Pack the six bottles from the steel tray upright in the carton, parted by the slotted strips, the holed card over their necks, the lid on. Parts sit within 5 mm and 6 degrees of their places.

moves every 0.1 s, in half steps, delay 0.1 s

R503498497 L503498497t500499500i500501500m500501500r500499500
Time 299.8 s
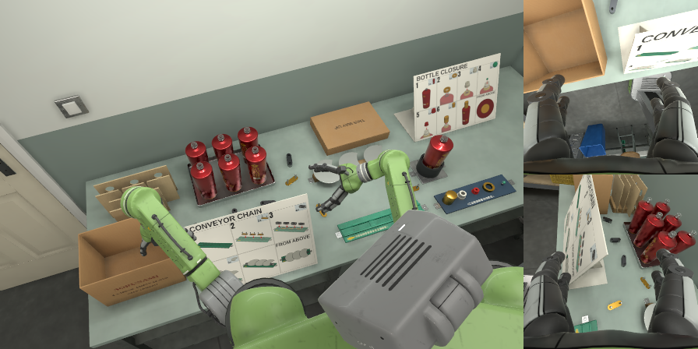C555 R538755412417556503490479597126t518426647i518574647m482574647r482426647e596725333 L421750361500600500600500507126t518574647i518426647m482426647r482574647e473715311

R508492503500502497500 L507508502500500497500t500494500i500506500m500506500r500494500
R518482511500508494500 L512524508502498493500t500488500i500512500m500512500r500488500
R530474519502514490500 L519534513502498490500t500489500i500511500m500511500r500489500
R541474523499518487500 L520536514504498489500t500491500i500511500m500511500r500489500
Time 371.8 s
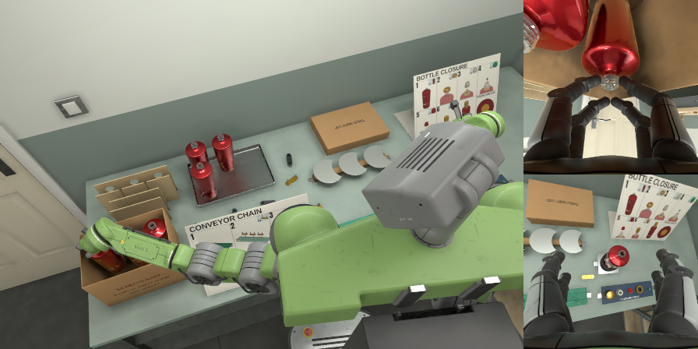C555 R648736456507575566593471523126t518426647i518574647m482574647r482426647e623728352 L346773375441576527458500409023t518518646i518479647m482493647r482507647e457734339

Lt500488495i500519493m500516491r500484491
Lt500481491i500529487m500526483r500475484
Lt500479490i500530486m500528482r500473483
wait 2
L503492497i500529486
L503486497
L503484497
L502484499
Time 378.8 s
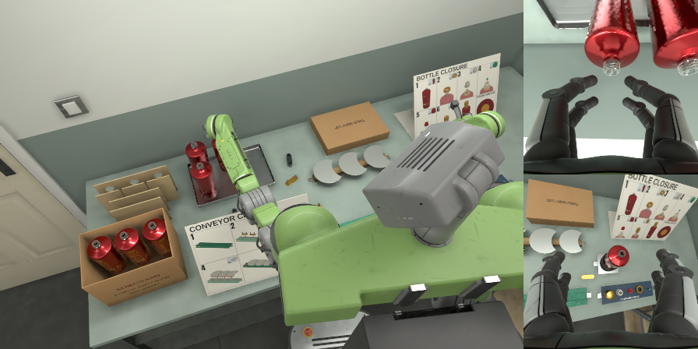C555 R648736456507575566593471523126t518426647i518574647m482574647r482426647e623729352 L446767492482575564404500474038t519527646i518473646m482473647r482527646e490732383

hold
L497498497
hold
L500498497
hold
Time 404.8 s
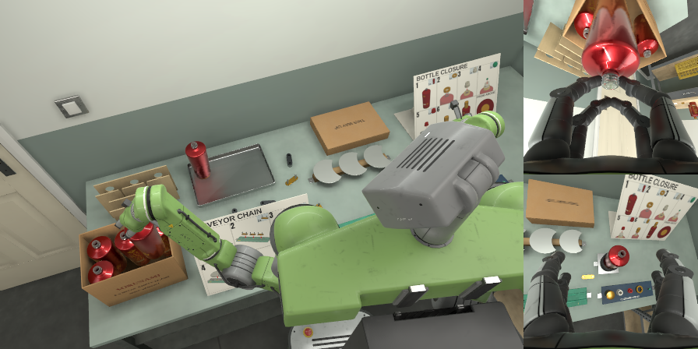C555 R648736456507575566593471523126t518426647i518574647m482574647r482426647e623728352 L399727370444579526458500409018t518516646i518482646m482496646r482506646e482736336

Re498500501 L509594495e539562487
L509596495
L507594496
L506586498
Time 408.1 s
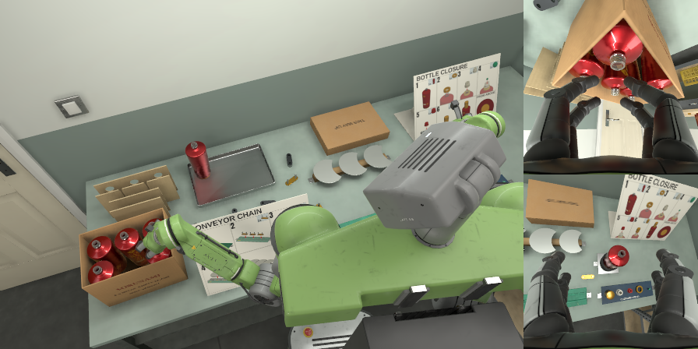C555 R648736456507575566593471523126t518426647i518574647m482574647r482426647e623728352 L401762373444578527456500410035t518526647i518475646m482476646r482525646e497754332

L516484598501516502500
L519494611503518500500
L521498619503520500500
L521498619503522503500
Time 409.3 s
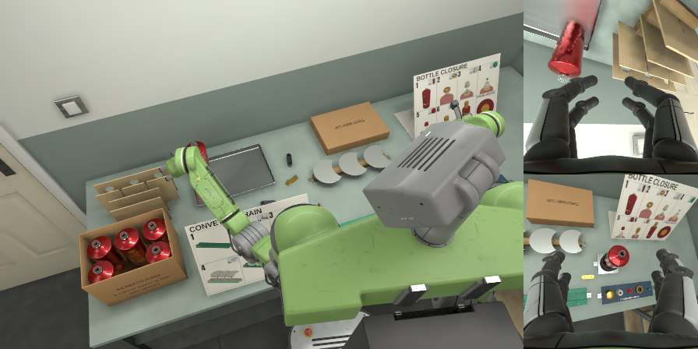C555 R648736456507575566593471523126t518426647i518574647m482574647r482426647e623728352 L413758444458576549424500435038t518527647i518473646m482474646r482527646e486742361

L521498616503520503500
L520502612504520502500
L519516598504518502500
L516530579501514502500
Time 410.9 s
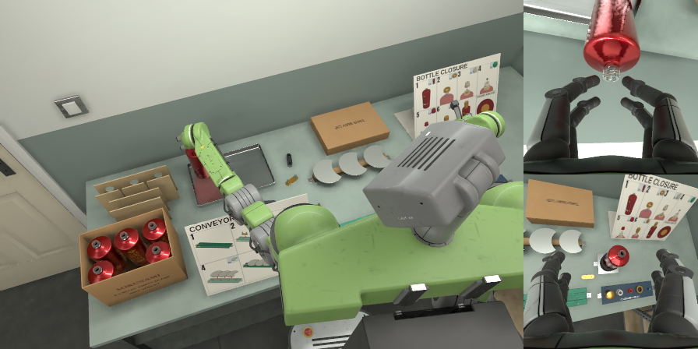C555 R648736456507575566593471523126t518426647i518574647m482574647r482426647e623728352 L419770483469574559412500453029t518523647i518477646m482477646r482523646e481728381

L500510497t500495500i500505500m500504500r500496500
Lt500495500i500505500m500504500r500496500
Lt501500500i500499500m500504500r500496500
L503498497t500501500m500504501r500496501
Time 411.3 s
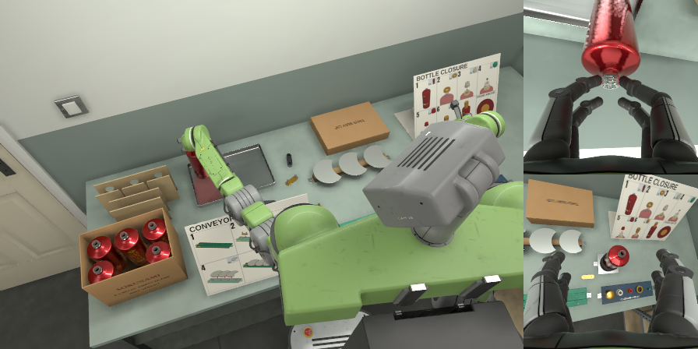C555 R648736456507575566593471523126t518426647i518574647m482574647r482426647e623728352 L419772483469574559412500453022t518518647i518480647m482481646r482519646e481728381

Lm500504500r500496500
Lm500505500r500495500
Lm500506500r500495500
Lm500505500r500495500
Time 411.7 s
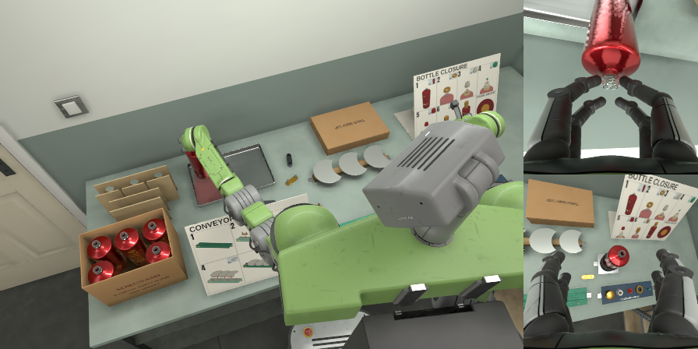C555 R648736456507575566593471523126t518426647i518574647m482574647r482426647e623728352 L419773483469574559412500453024t518519647i518479647m482486647r482514647e481728381

Lm500505500r500495500
Lm500506500r500495500
Lm500505500r500495500
Lt500498499i500502499m500502499r500498499
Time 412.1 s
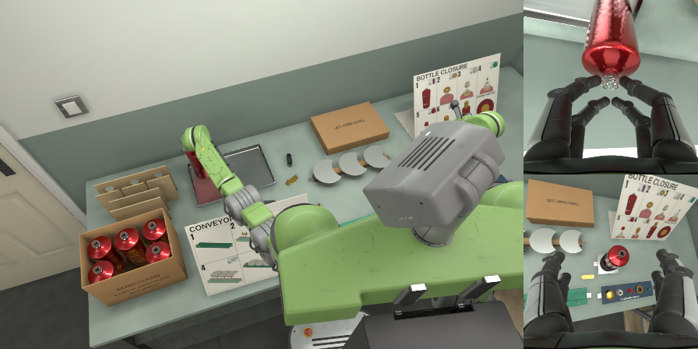C555 R648736456507575566593471523126t518426647i518574647m482574647r482426647e623728352 L419773483469574559412500453024t518519647i518479647m482493647r482508647e481728381

Lt500489497i500514496m500512494r500488494
Lt500482493i500525490m500523487r500477487
Lt500478490i500531485m500528482r500472482
hold
L502494496t500478490m500528483r500472483
L502484496m500527483
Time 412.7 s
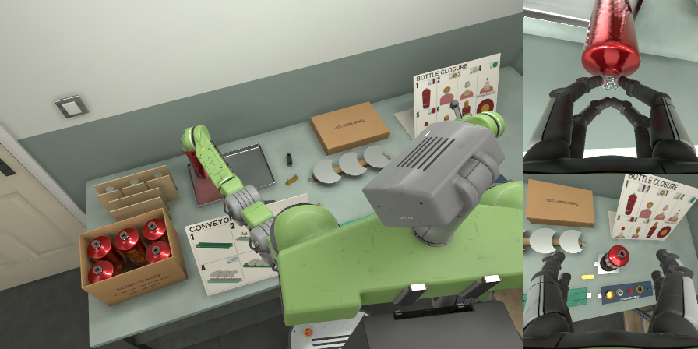C555 R648736456507575566593471523126t518426647i518574647m482574647r482426647e623728352 L419773483469574559412500453018t518516646i518482646m482495645r482505645e481728381

L502466496r500473483
L500436494
L499408490e495484504
L497386479500498500500e493480504
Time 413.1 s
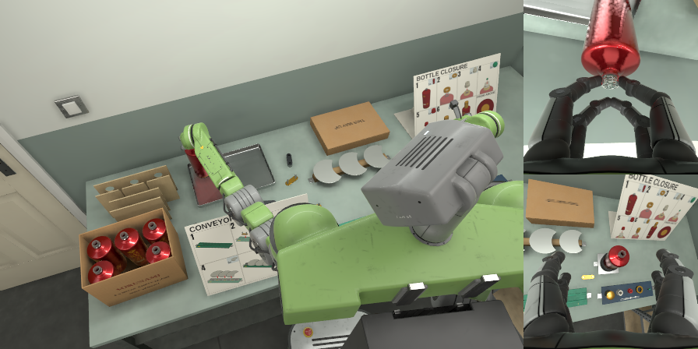C555 R648736457507575565593471523126t518426647i518574647m482574647r482426647e623728352 L419768483469574559412500453018t518516646i518482646m482495645r482505645e481728381

L495372470500496500500
L489366457500496500500
L484370442500496500500
L477370425500494500500
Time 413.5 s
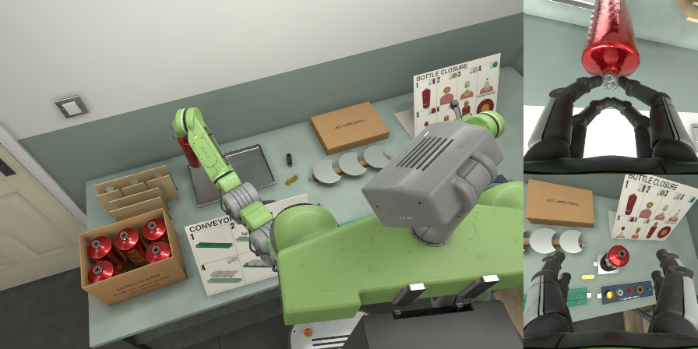C555 R648736456507575566593471523126t518426647i518574647m482574647r482426647e623729352 L417744477467574559413500451018t518516646i518482646m482495645r482505645e479724380

L474376412499494498500
L469392400499492498500
L467414391499492498500
L466442384500490500500
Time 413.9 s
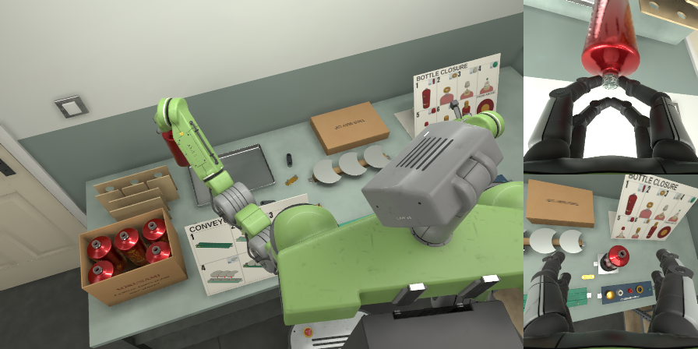C555 R648736456507575566593471523126t518426647i518574647m482574647r482426647e623729352 L411721460465574558415500448018t518516646i518482646m482495645r482505645e475718375

L465464380498490501500
Re500498503 L463482378497490500500e480518449
L462488377499490498500
L462494377499490498500
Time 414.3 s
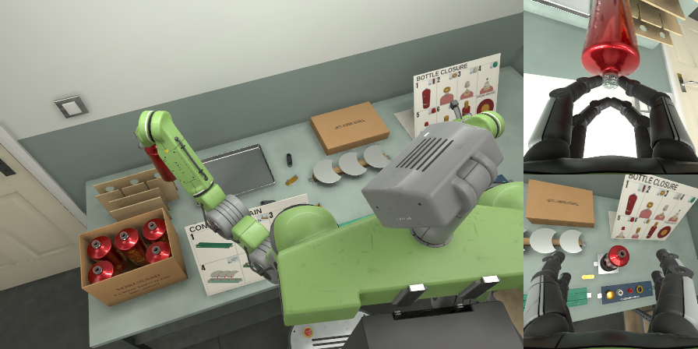C555 R648736456507575566593471523126t518426647i518574647m482574647r482426647e623729352 L403713437461574555419500442018t518516646i518482646m482495645r482505645e471719365

L462496377499490498500
L463494378499492498500
L465494377499490498500
L465494377500490500500
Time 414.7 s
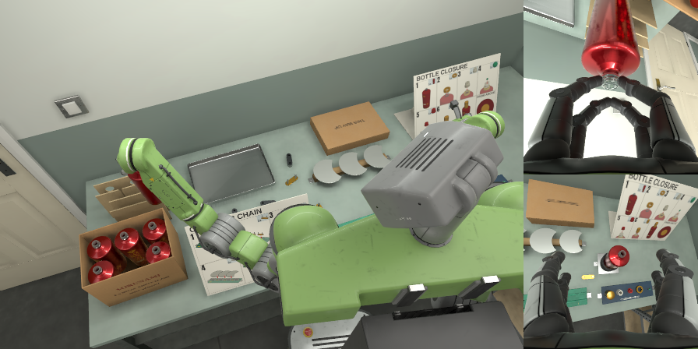C555 R648736456507575566593471523126t518426647i518574647m482574647r482426647e623729352 L395713412458574552423500437018t518516646i518482646m482495645r482505645e468722353

L465494380500490500500
L466494384498490501500
L469496391497492500500
L473496402499492498500
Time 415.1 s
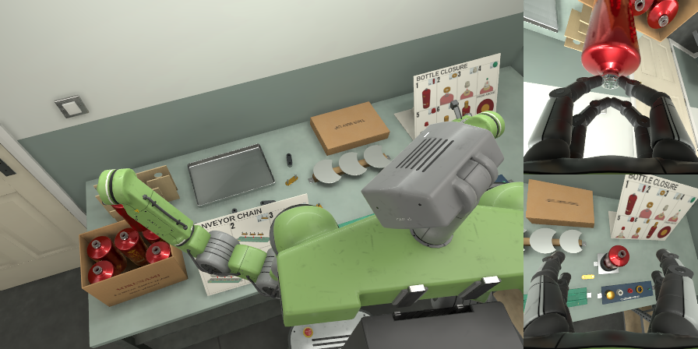C555 R648736456507575566593471523126t518426647i518574647m482574647r482426647e623729352 L386713388454574549427500431018t518516646i518482646m482495645r482505645e465723341

L475496410500492500500
L480494425500494500500
L486494441500496500500
L492494457500496500500
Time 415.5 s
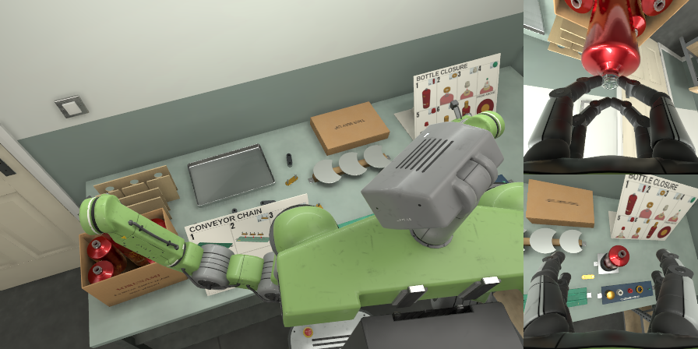C555 R648736456507575566593471523126t518426647i518574647m482574647r482426647e623729352 L380714369452574547431500428018t518516646i518482646m482495645r482505645e463722332

L495498470
L499508480498498501500
L499520487
L502516493
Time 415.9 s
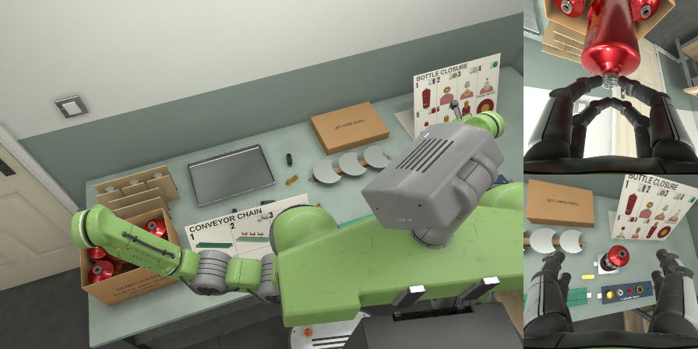C555 R648736456507575566593471523126t518426647i518574647m482574647r482426647e623729352 L378714363451574546432500427018t518516646i518482646m482495645r482505645e463723329

hold
L505494496
hold
hold
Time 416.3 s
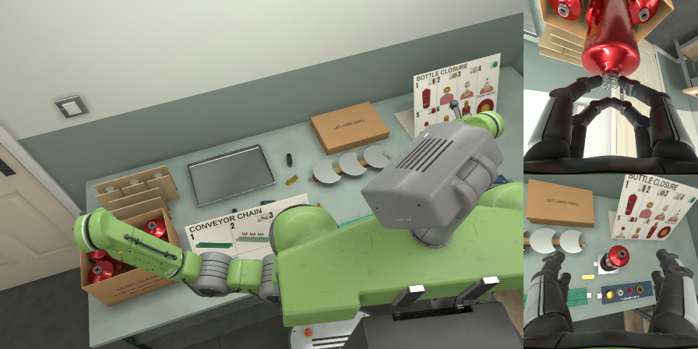C555 R648736456507575566593471523126t518426647i518574647m482574647r482426647e623729352 L378717362450574545432500426018t518516646i518482646m482495645r482505645e464725328

hold
L506494498
hold
L506492498
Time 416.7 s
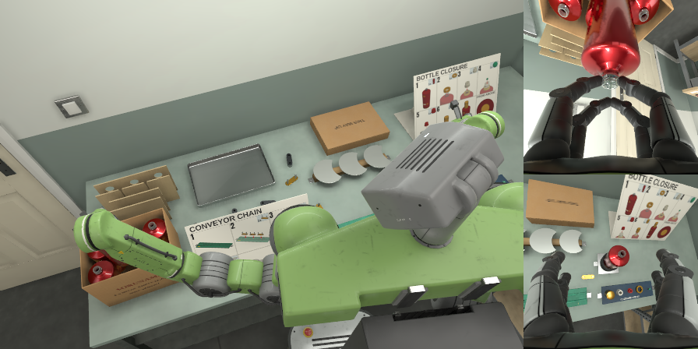C555 R648736456507575566593471523126t518426647i518574647m482574647r482426647e623729352 L378717362450574545432500426018t518516646i518482646m482495645r482505645e464725328

hold
hold
hold
L505522496
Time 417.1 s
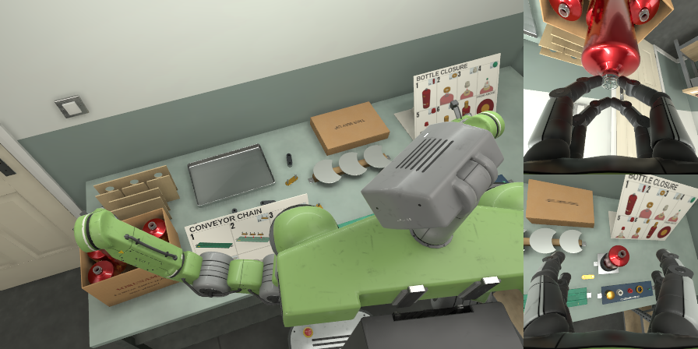C555 R648736456507575566593471523126t518426647i518574647m482574647r482426647e623729352 L378717362450574545432500426018t518516646i518482646m482495645r482505645e464725328

Re500498500 L503552495e511542498
L503580495
L502588496
L505596496
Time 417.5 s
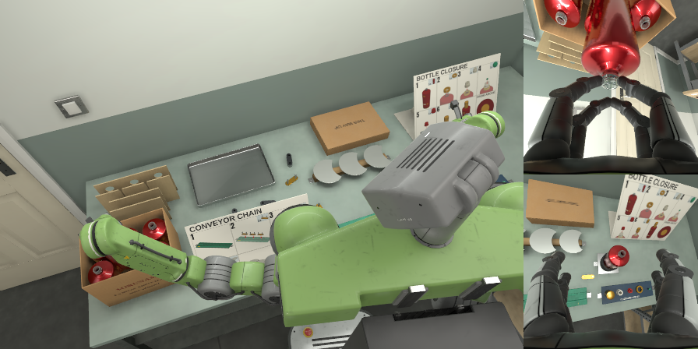C555 R648736456507575566593471523126t518426647i518574647m482574647r482426647e623728352 L378727362450574545432500426018t518516646i518482646m482495645r482505645e466732328

L506594495
L506594495
L506594495
L506586495
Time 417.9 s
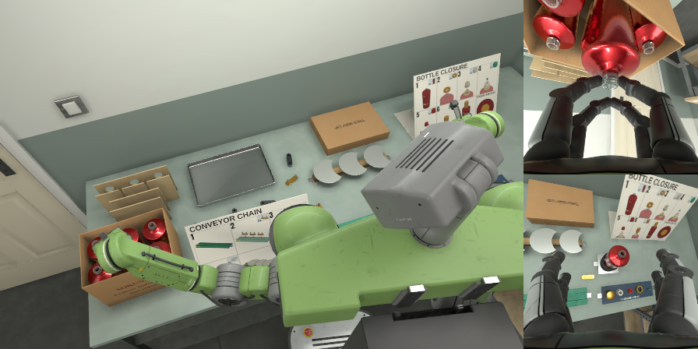C555 R648736456507575566593471523126t518426647i518574647m482574647r482426647e623728352 L378748361451574545432500427018t518516646i518482646m482495645r482505645e474743327

L505574496
L504564499
L504556499
L505542496
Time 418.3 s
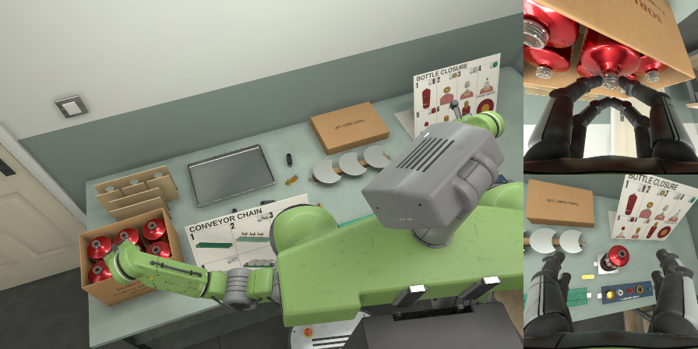C555 R648736456507575566593471523126t518426647i518574647m482574647r482426647e623728352 L378766361451574546432500427018t518516646i518482646m482495645r482505645e480749327

L505526496
L505510496
hold
hold
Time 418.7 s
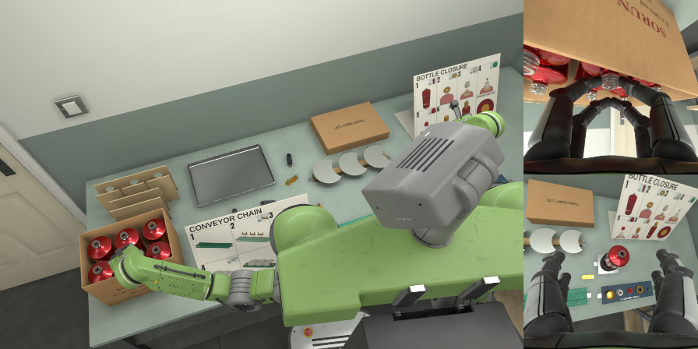C555 R648736456507575566593471523126t518426647i518574647m482574647r482426647e623728352 L378772361450574546432500427018t518516646i518482646m482495645r482505645e482752327

hold
L503496497
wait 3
L503498497t500482492i501526489m500524486r500476487
L502502499t500492497i500511496m500511495r500490495
Lt500501500i500500501m500499500r500501500
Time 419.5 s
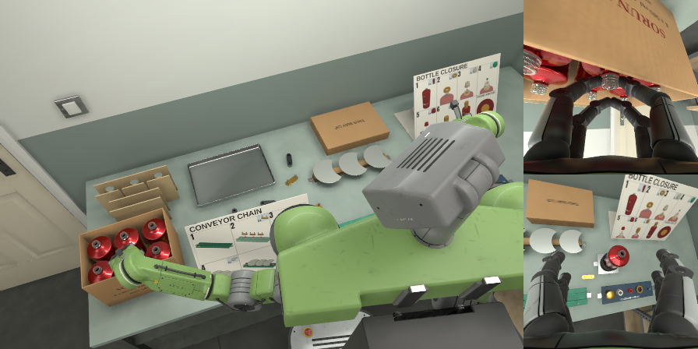C555 R648736456507575566593471523126t518426647i518574647m482574647r482426647e623728352 L378772361450574545432500426018t518516646i518482646m482495645r482505645e482752327

Lt500501500i500499500m500498500r500502500
Lt500502500i500499500m500497500r500502500
Li500499499m500497499r500502499
Lt500504500i500496500m500495500r500505500
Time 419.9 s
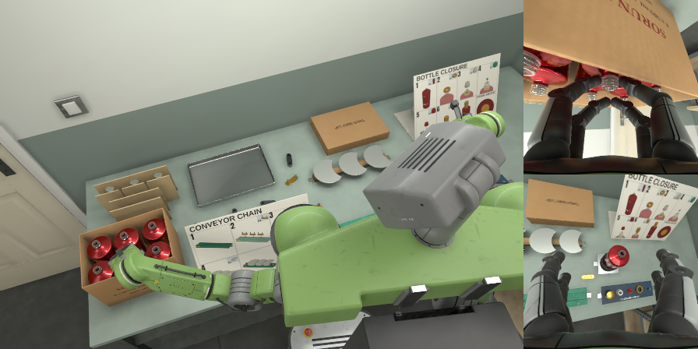C555 R648736456507575566593471523126t518426647i518574647m482574647r482426647e623728352 L378773361450574545432500426023t518518647i518479647m482493646r482508646e482752327

Lt500507500i500491500m500486501r500515501
Lt500505500i500493500m500485501r500514501
Lt500501500i500497500m500489501
Li500502500m500495500
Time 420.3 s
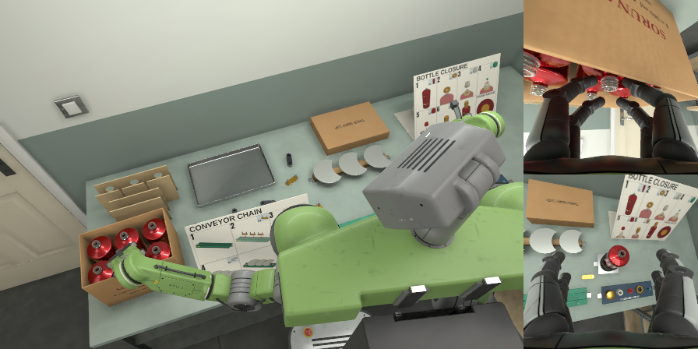C555 R648736456507575566593471523126t518426647i518574647m482574647r482426647e623728352 L378773361451574545432500426036t518524647i518472647m482481646r482519646e482752327

Li500503500
Li500504500
hold
L502498499
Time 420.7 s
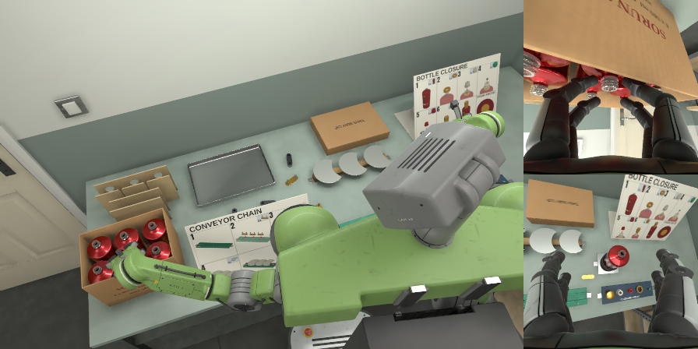C555 R648736456507575566593471523126t518426647i518574647m482574647r482426647e623728352 L378773361451574545432500426033t518523647i518475646m482476646r482523646e482752327

hold
L502500499
hold
L502498499
hold
L502488499
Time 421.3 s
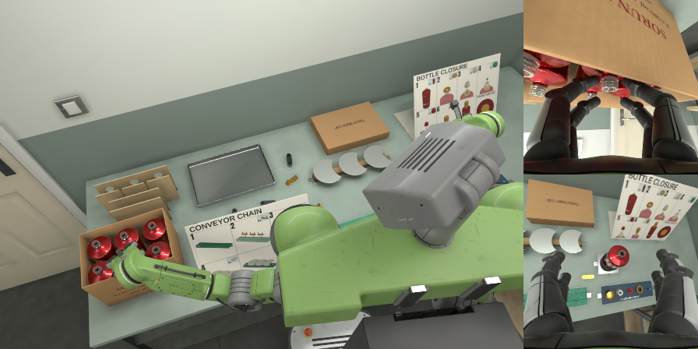C555 R648736456507575566593471523126t518426647i518574647m482574647r482426647e623728352 L378773361451574545432500426031t518523647i518476646m482476646r482523646e482752327

L502474499
L503456497
L503442497
L502440496
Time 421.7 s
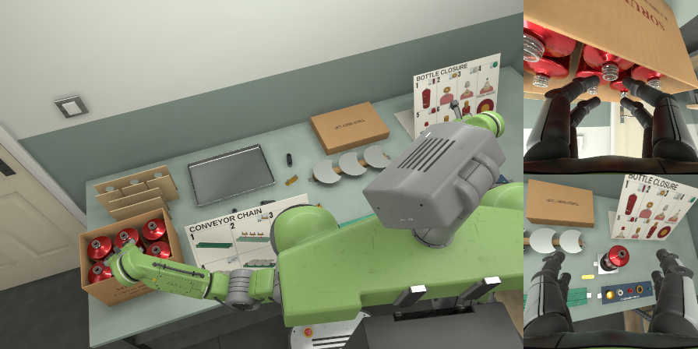C555 R648736456507575566593471523126t518426647i518574647m482574647r482426647e623728352 L378767361450574545432500426031t518523647i518476646m482476646r482523646e481750327

L502448499
L502464499t500501500
L502482499
hold
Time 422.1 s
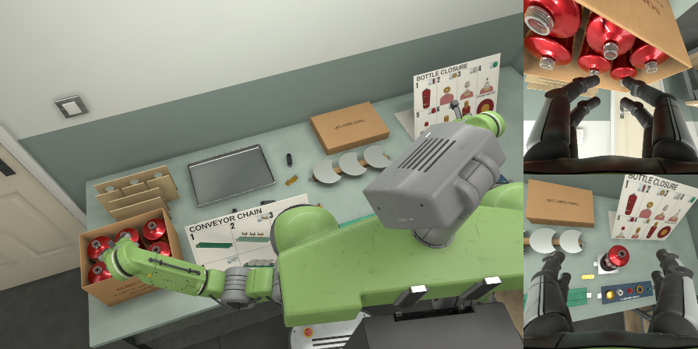C555 R648736456507575566593471523126t518426647i518574647m482574647r482426647e623728352 L378758361450574545432500426031t518524647i518476646m482476646r482523646e478747327

hold
hold
B500501499
B499508491
B496520475
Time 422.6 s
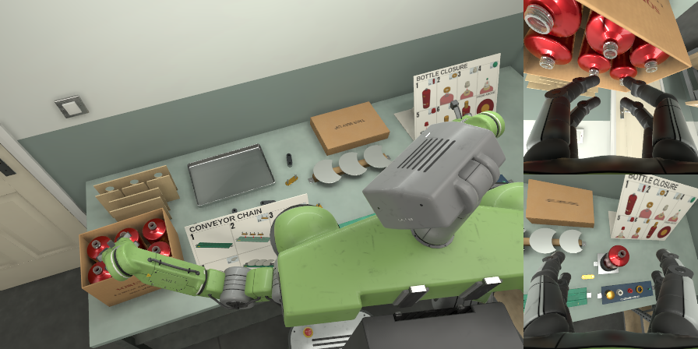C555 R648736456507575566593471523126t518426647i518574647m482574647r482426647e623728352 L378758361451574545432500426032t518524647i518476646m482476646r482523646e477747327

B494534458
B493544445
B493550439
B493551438
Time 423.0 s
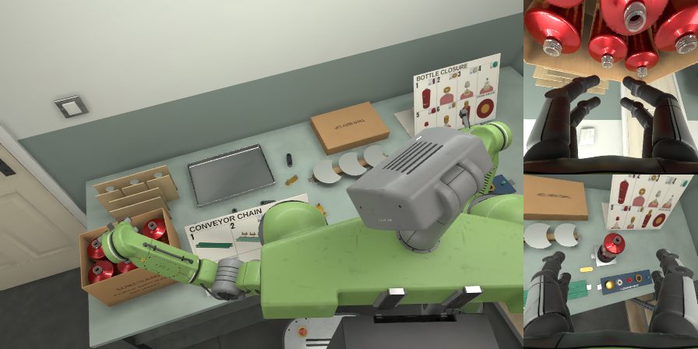C555 R653737444514575564595472513126t518426647i518574647m482574647r482426647e616728343 L374757378455574550425499434032t518524647i518476646m482476646r482523646e468747334

B494545445
B495535456
B497521473
L516490500501500502500
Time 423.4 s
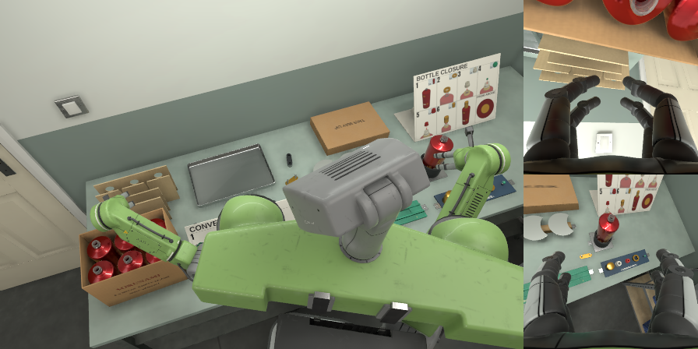C555 R652735425524575562596471498126t518426647i518574647m482574647r482426647e602728332 L366759404465574557415500447032t518524647i518476646m482476646r482523646e455747345

hold
hold
hold
hold
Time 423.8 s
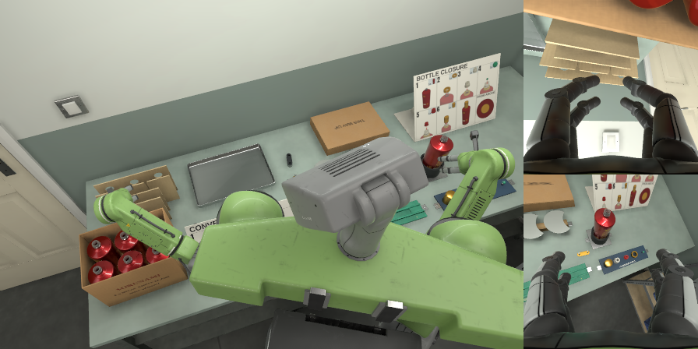C555 R655737423525575561596472496126t518426647i518574647m482574647r482426647e601728331 L369757408465574558414500448032t518524647i518476646m482476646r482523646e454747347

L490504498
hold
hold
hold
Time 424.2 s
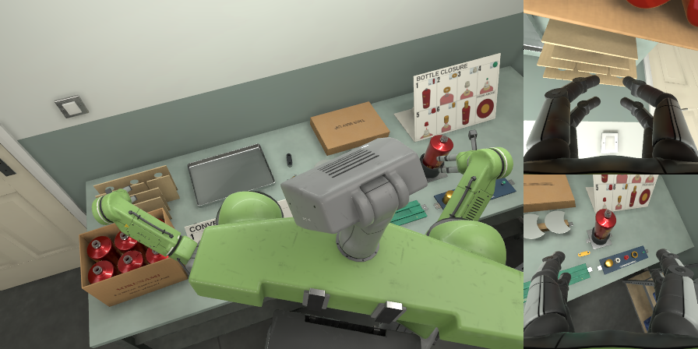C555 R653736423525575561596471496126t518426647i518574647m482574647r482426647e601728330 L367758408465574558414500448032t518524647i518476646m482476646r482523646e453747347

L504494502500494494500t500498500i500501500m500501500r500499500
L501496510499488487500t500495500i500505500m500505500r500496500
L496498520499478480500
L495498528499468472500t500495500i500505500m500505500r500496500
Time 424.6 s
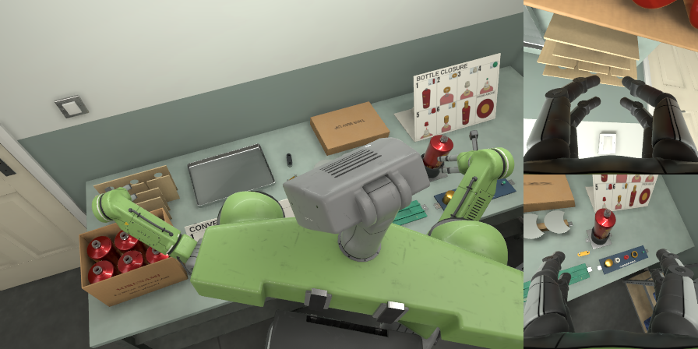C555 R654736423525575561596471496126t518426647i518574647m482574647r482426647e601728330 L368758409466575556417504445028t518522647i518478646m482478646r482522646e452746348

L496496538497456463500t500498499i500502499
L497494545494448460500t500491497i500512496m500512496r500488496
L498494549493442461500t500499500i500501500m500502500r500499500
L498494549491438463500t500494498i500509497m500509497r500491497
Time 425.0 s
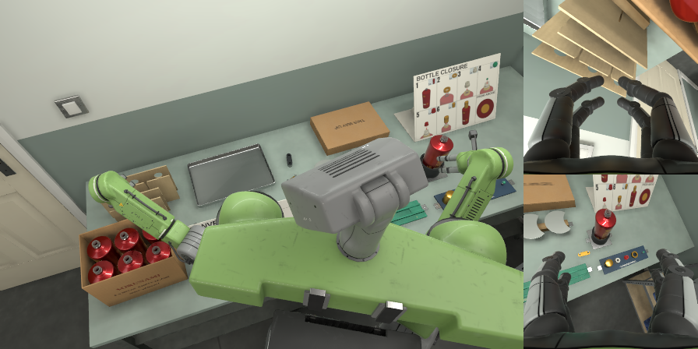C555 R654736423525575561596471496126t518426647i518574647m482574647r482426647e601728330 L366758416471584545439520423016t518516645i518484645m482485646r482516646e447738356

L497494548490436467500t500503502i500496502m500495502r500504502
L497496548489434472500i500496502
L497508548489434478500r500505502
L498526547490438482500
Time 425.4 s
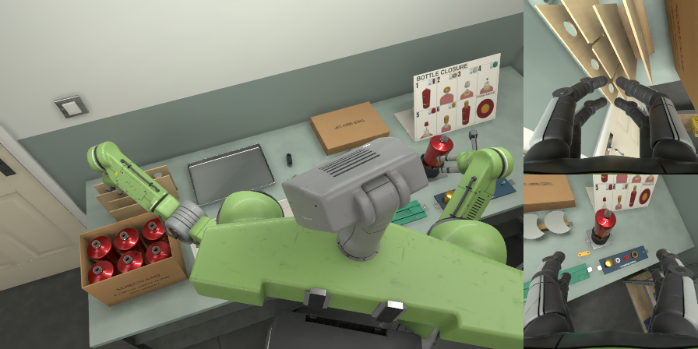C555 R654736423525575561596471496126t518426647i518574647m482574647r482426647e601728330 L366758427477594526485523404014t518515646i518486646m482485646r482515646e440724368

L499546538491448489500
L498560528492458494500
L500556518495472497500
L501540510499484498500
